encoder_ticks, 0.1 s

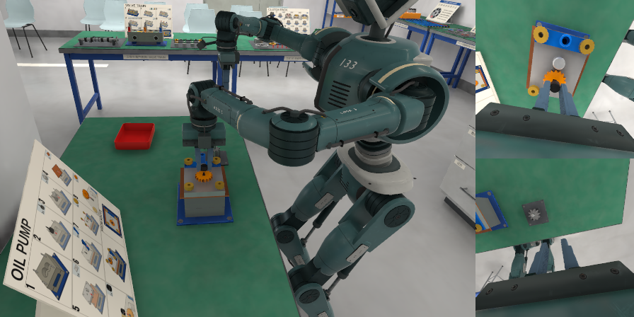R joints 100 64 -85 116 -80 101 -127, 392 -277 260, 0 0 -100, 0 -100 0, 26. L joints 88 24 -91 88 88 -88 -26, 488 71 149, 0 0 -100, -100 1 0, 19. Torso joints 385. Base. Camera 526 830 638, -15 -84 -52, -99 14 4
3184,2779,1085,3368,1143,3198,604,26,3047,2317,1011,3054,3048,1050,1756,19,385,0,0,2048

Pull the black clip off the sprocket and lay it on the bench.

3185,2778,1085,3369,1143,3198,604,26,3057,2340,1020,3077,3057,1037,1756,0,385,0,0,2048
